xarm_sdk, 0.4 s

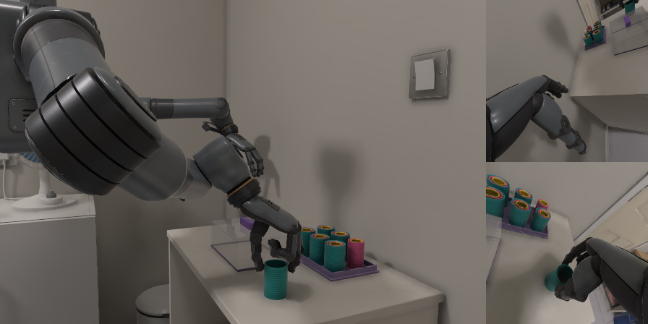R 412 -296 59, 0 0 -100, 77 -64 0, 27, tips 17 14 124, 26 72 125, 6 44 75, -13 40 67. L 659 283 150, -1 1 -100, -50 87 1, 96, tips 17 13 122, 29 -106 123, 6 -107 125, -18 -107 121. Camera 26 -845 319, 49 87 -10, 87 -49 1
right.set_servo_cartesian([412.3, -296.1, 58.5, -180.0, -0.2, 50.2])
right.set_gripper_position(243)
right.move_thumb(16.6, 13.8, 123.7)
right.move_index(25.7, 71.5, 125.3)
right.move_middle(5.6, 44.1, 74.6)
right.move_ring(-13.1, 40.2, 66.7)
left.set_servo_cartesian([658.9, 282.7, 150.2, 179.6, -0.1, -150.1])
left.set_gripper_position(850)
left.move_thumb(16.9, 12.6, 122.0)
left.move_index(29.1, -106.0, 123.5)
left.move_middle(5.6, -106.9, 124.6)
left.move_ring(-18.0, -107.0, 121.0)

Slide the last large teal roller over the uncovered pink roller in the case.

right.set_servo_cartesian([412.2, -296.1, 64.0, -180.0, -0.2, 50.2])
right.set_gripper_position(97)
right.move_thumb(17.5, 20.8, 123.3)
right.move_index(25.6, 63.5, 124.1)
right.move_middle(5.6, 43.9, 73.9)
right.move_ring(-13.1, 40.2, 64.7)
left.set_servo_cartesian([658.8, 282.7, 150.2, 179.6, -0.1, -150.1])
